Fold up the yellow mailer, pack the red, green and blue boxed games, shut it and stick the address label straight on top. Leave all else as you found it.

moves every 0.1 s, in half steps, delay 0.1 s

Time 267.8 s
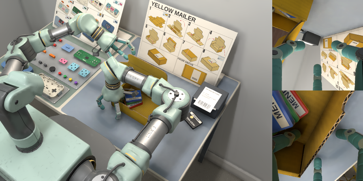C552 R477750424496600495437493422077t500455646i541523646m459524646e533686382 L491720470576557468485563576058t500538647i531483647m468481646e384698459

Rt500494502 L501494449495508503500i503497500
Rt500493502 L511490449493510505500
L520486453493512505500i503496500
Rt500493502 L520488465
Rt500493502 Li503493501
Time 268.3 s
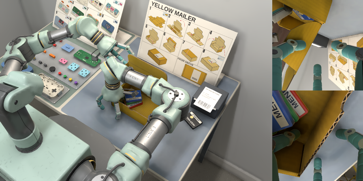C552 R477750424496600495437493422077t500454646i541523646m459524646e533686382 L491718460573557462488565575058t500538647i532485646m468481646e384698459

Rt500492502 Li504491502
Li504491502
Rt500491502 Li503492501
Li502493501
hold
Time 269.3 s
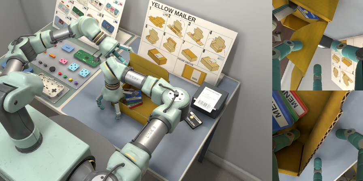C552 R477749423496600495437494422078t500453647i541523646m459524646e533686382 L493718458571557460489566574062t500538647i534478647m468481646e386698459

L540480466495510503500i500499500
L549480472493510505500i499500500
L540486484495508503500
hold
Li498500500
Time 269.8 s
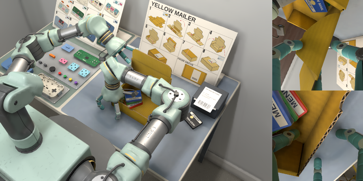C552 R477749423496600495437493422078t500453646i541523646m459524646e533686382 L500714452567557453492569572062t500538647i535479647m468481646e395695459

Rt500490501
Li497501500
hold
L502498498
hold
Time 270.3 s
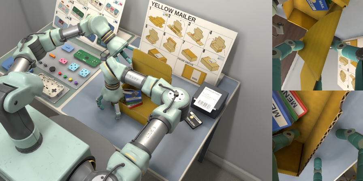C552 R477750423496600495437493422078t500453646i541523646m459524646e533686382 L501714452567557452493569572060t500538647i533481647m468481646e396695459

L502500502
Li498500500
Rt500491501
Li498501499
hold
Rt500492502
Li498502500
Lt500495500i500501500m504503500
L502502498
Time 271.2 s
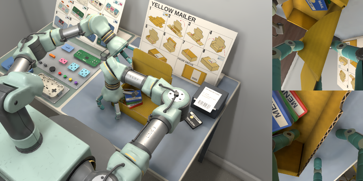C552 R477749423496600495437493422078t500453646i541523646m459524646e533686382 L501714453567557452493569572060t500538647i533480647m467481646e396695459

L502504498t500495500
L500506498t500495500m504502500
L500506500t500495500m504502500
L500506500t500495500m504502500
L502506498t500495500m504502500
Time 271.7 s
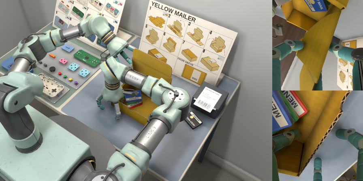C552 R477749423496600495437493422078t500453646i541523646m459524646e533686382 L501715453567557452493569572051t500529647i534480647m472484647e396696459

L502506498t500495500m504502500
L502506498t500495500m505502500
L500506498t500495500m505502500
L500506498t500495500m505502500
L500506498t500501500i500501500m505502500
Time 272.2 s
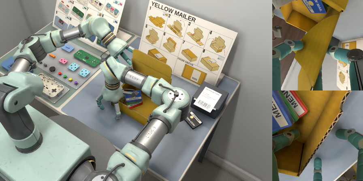C552 R477749423496600495437493422078t500453646i541523646m459524646e533686382 L501717453567557452493569572043t500522647i534480647m477487647e396697459

Lt500502500m505503500
Rt500492501 L502506498m505503500
Li499500500m506503499
Li499500500m506503499
Li500501500m506503499
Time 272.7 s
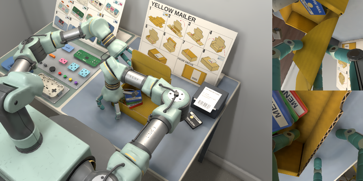C552 R477750423496600495437493422078t500453646i541523646m459524646e533686382 L501718453567557452493569572040t500523647i535480647m482491647e396697459

L500500500i500501500m506502500
Lm506502500
Lm506502499
Li499500500m507503499
Li499500500m508503499
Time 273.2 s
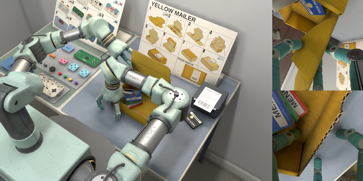C552 R477750423496600495437493422078t500453646i541523646m459524646e533686382 L501718453567557452493569572037t500523647i536479647m487493648e396697459

L500500498i499500500
L498500498i499500500m508503498
Lt500491497i488507497m514507492
Lt500479490i471517489m528515478
Rt500493502 Lt500470482i458524478m537519463
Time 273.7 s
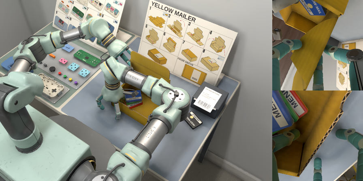C552 R477750423496600495437493422078t500453646i541523646m459524646e533686382 L501719453567557452493569572026t500518645i534481646m494499646e396698459

Lm530515468
Lt500483491i483510491m523514479
Lt500490495i491505497m517509487
Lt500496499i498501501m511505494
R501518496 Lt500503501i505496503m503500499
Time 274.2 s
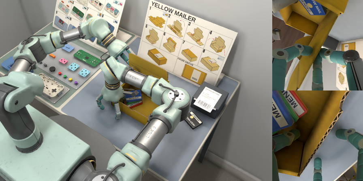C552 R477749424496600495438494422078t500454646i541523646m459524646e533686382 L501718453567557453493569572006t500511642i517490642m502501642e395698459

Lt500507503i511493504m497497503
Lt500506502m497497502
Lt500501500i503498500m501499499
Lt500486492i482510492m517508486
Lt500475484i467519481m529515471
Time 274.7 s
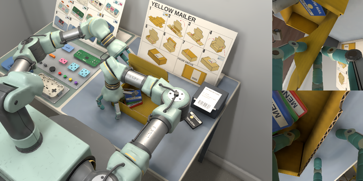C552 R477749424496600495437494422077t500454646i541523646m459524646e533686382 L500719453567557452493569572016t500516644i527485645m500500644e395698459

Rt500492501 Lt500476485i467518480m529515469
Lt500486491i482510489m521512479
Lt500493495i489505495m515507487
Lt500499499i497501499m508503494
Lt500505502i505496502m501498500
Lt500508503i510493503m496495503
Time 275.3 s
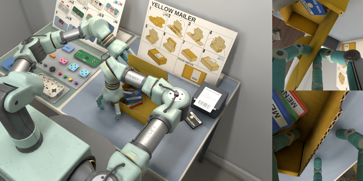C552 R477750424496600495438494422078t500453646i541523646m459524646e533686382 L501718453567557453493569572009t500512642i519490642m503501642e396698459

hold
Lt500495498i493503498m508503495
Lt500480489i474514487m523512479
Lt500472482i464520477m531517466
Lt500480486i472516482m527515470
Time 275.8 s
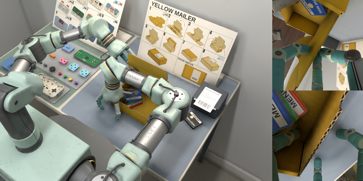C552 R477750424496600495438494422078t500453646i541523646m459524646e533686382 L501718453567557452493569572008t500510641i519490642m504500641e395698459

Lt500488492i482510490m521511480
L498500500t500494496i489505495m514507488
Lt500500499i496501499m508502494
Rt500493502 Lt500506502i504496502m500498500
Lt500510504i509494504m495494504
Li509494503
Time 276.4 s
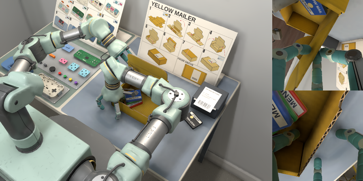C552 R477750424496600495438494422078t500453646i541523646m459524646e533686382 L501718453567557452493569572011t500514642i521488643m503500642e396698459

Lt500496499i495502498m507502496
Lt500480489i476513487m522512480
Lt500471481i464520476m532518465
Lt500478486i470517480m529515468
Lt500487492i480510489m522511478
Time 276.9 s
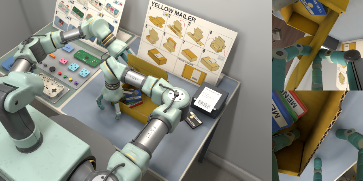C552 R477749424496600495438494422078t500454646i541523646m459524646e533686382 L501718453567557452493569572007t500509640i519490642m504501641e396698459

Lt500494496i487506494m516507486
Lt500500499i495502498m509503493
Lt500506502i503498501m502498499
Lt500510504i510494503m496494504
Li509494503
Lt500498500i498501500m505501498
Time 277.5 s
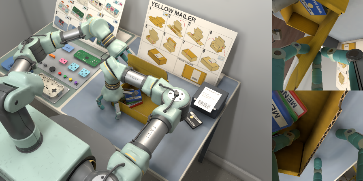C552 R477749424496600495438494422078t500454647i541523646m459524646e533686382 L501719453567557452493569572016t500518643i525486644m501499643e396698459

Lt500482491i478512490m520511482
Rt500492501 Lt500471482i464520477m531517465
Lt500478485i469517479m529515467
Lt500487492i480510488m522511478
Lt500494496i487506494m515507486
Lt500500499i494502498m509503493
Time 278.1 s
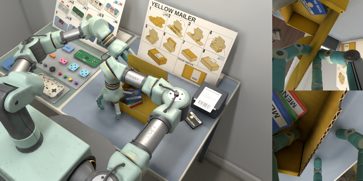C552 R477750424496600495438494422078t500453646i541523646m459524646e533686382 L501718453567557453493569572007t500509640i519490642m504500641e396698459

Lt500506502i502497501m502498499
Lt500510504i509494503m495494504
hold
Lt500498500i498501500m505501498
Rt500493502 Lt500482491i478512489m521511482
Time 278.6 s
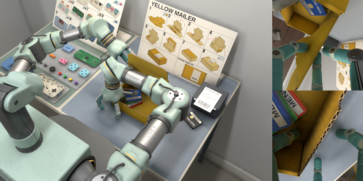C552 R477750424496600495438494422078t500453646i541523646m459524646e533686382 L500719453567557452493569572019t500520644i527485645m499498644e395698459

L505498497t500472483i465520478m531517466
L507500497
L507502497t500487492i480510488m522511478
Rt500493501 L509502496t500494496i487506494m516507486
L511504494t500500499i494502499m509503494
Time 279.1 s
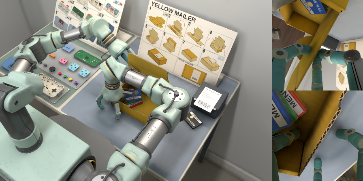C552 R477749424496600495438494422078t500453647i541523646m459524646e533686382 L501718453567557453493569572007t500510640i519491642m504501641e396697459

L514504493t500506503i502497502m502498500
L516506491t500510505i509493504m495494505
L516506491t500509504
L511502494t500498499i497501499m503500498
Rt500494502 Lt500482490i478512489m520511482
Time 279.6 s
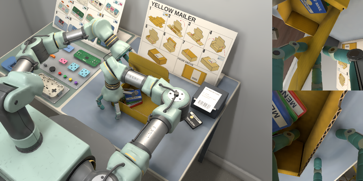C552 R477750424496600495438494422078t500453646i541523646m459524646e533686382 L504719452567557452493569572020t500520644i528485646m500498645e398698459

Lt500471482i464520477m531518466
Lt500478486i470517480m527515470
Lt500487492i478512487m521511479
Lt500493496i485507493m515507487
Lt500499499i492503497m508502494
Lt500506502i501498501m501498500
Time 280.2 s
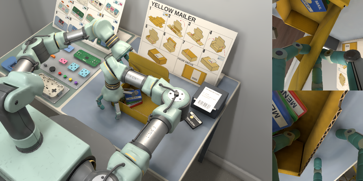C552 R477749424496600495438494422078t500454647i541523646m459524646e533686382 L505719452567557453493569572010t500510640i521489643m504501641e399698459

Lt500510504i508495502m495494504
Li507495502m495494504
Lt500498500i497501499m504500498
Rt500493501 Lt500482491i478512490m520511483
Lt500471482i465520477m531518466
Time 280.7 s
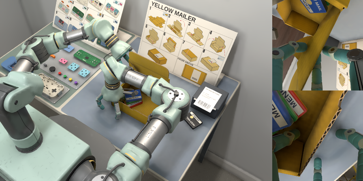C552 R477749424496600495438494422078t500454647i541523646m459524646e533686382 L504719452567557452493569572016t500517643i526485645m501498643e399698459

Lt500478486i470517480m528515469
Lt500487492i478512488m521511479
Lt500494496i485507493m515507487
Lt500500499i493503498m508502494
Lt500506502i501498501m501498500
L500500498t500510504i508495503m495494504
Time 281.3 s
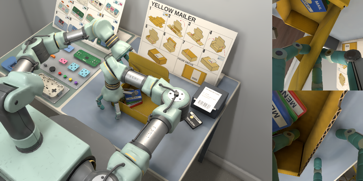C552 R477750424496600495438494422078t500453646i541523646m459524646e533686382 L504719452567557453493569572010t500512641i521489643m504501641e399698459

hold
Lt500498500i497501499m504500498
Lt500482491i477512489m520511482
Lt500471482i464520477m531518466
Lt500477485i470517479m527515469
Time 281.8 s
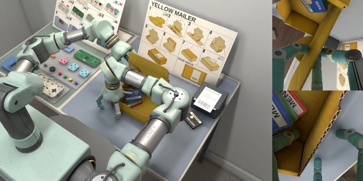C552 R477750424496600495438494422078t500453646i541523646m459524646e533686382 L505719452567557452493569572010t500511641i521489643m504501641e399698459

Rt500494502 Lt500487492i478512487m521511479
Lt500493496i485507493m515507487
Lt500499499i492503497m508502494
Lt500505502i501498501m501498500
Lt500510503i508495502m495494504
Lt500509503
